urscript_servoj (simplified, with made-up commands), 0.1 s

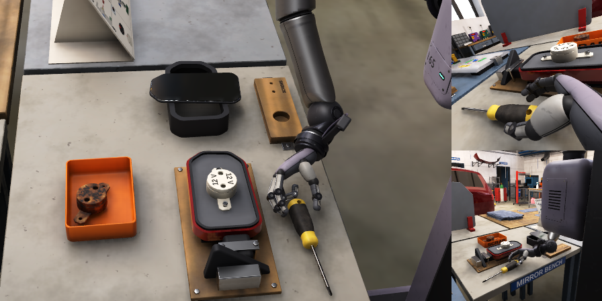R joints 76 41 31 117 -69 52 29, 321 15 33, -5 91 -42, 100 6 0, 47, tips 13 10 105, 20 70 105, 5 70 105, -8 34 55. Torso joints 809. Base. Camera 665 871 969, -17 -73 -67, -98 18 6
servoj([1.3265, 0.7209, 0.5471, 2.0443, -1.2119, 0.9091, 0.5091])
rq_move(105)
set_thumb([0.013, 0.010, 0.105])
set_index([0.020, 0.070, 0.105])
set_middle([0.005, 0.070, 0.105])
set_ring([-0.008, 0.034, 0.055])
set_torso([0.809])
set_base([0.000, 0.000, 0.0000])

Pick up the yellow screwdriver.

servoj([1.2816, 0.6879, 0.5596, 1.9909, -1.2205, 0.9266, 0.5259])
rq_move(96)
set_thumb([0.013, 0.008, 0.105])
set_index([0.020, 0.071, 0.106])
set_middle([0.005, 0.071, 0.105])
